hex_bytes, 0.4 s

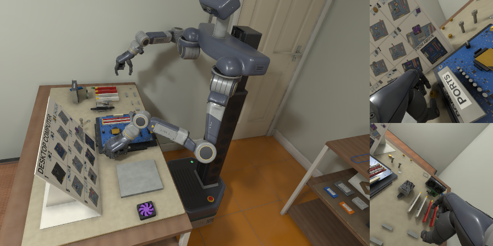R -292 616 1301, 0 100 0, -94 0 -34, 40, tips 15 9 124, 15 84 125, 6 44 74, -10 40 66, -21 39 59. L -214 780 763, 0 100 0, 94 0 34, 15, tips 17 -26 106, 17 -68 107, 6 -43 74, -10 -40 66, -22 -39 59. Base. Camera 797, 8 58 81, 99 -14 0

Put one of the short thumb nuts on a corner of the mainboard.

80080080080080080094A8008008008008008008008008008008008008008008008067F7840800800800D8A800800800800800800800800800800800800800800800800800800
